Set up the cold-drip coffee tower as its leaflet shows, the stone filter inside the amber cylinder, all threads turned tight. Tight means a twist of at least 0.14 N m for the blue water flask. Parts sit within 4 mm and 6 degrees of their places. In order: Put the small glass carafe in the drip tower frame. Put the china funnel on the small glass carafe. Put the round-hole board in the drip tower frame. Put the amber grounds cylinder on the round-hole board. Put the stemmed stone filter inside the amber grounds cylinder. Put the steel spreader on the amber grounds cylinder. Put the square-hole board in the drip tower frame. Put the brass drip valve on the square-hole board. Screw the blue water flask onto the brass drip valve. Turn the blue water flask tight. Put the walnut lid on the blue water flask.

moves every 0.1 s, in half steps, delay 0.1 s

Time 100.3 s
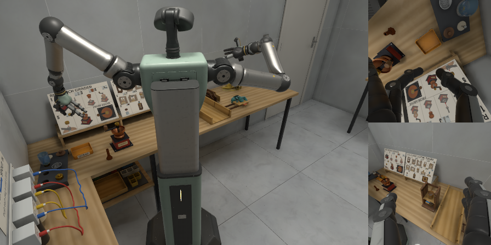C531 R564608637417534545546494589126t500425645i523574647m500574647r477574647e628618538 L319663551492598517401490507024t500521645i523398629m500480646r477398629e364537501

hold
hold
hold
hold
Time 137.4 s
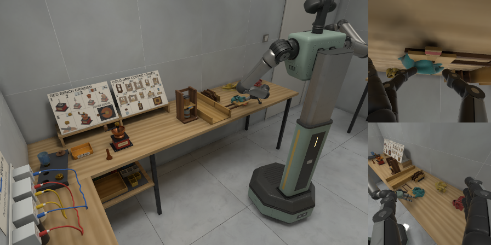C531 R747608761408534521521494598126t500425645i523574647m500574647r477574647e835618682 L637731723459568561417500444048t500534645i523397629m500468647r477398629e604664634

hold
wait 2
L498498496
hold
hold
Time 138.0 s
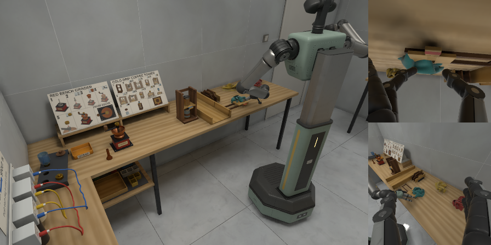C531 R747608761408534521521494598126t500425645i523574647m500574647r477574647e835618682 L637731723460568561417500444048t500534645i523397629m500468647r477398629e603664634

hold
L496516499
L492532499
L492542497
L496540497502500500500t500498500m500502500
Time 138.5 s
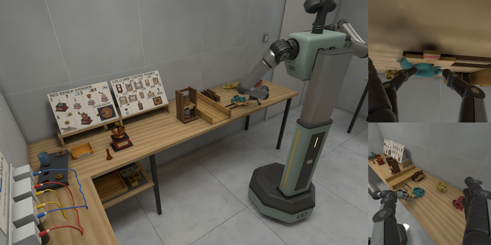C531 R747608761408534521521494598126t500425645i523574647m500574647r477574647e835618682 L636735723459568561417500444048t500534645i523397629m500468647r477398629e604665632

L500536498t500495500m500505500
L500528498t500492500m500509500
L500516498t500489500m500511500
Lt500497500m500502500
